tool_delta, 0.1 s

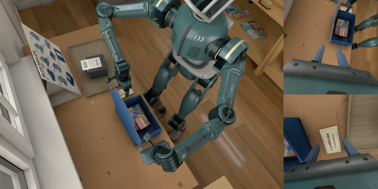R -37 1112 722, 1 100 0, -54 1 84, 74. L 82 937 324, -29 81 51, 87 1 49, 40. Base. Camera 1156, 5 85 53, 100 -6 0

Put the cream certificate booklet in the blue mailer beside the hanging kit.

R498501513500500500500 L500500500 B500500500
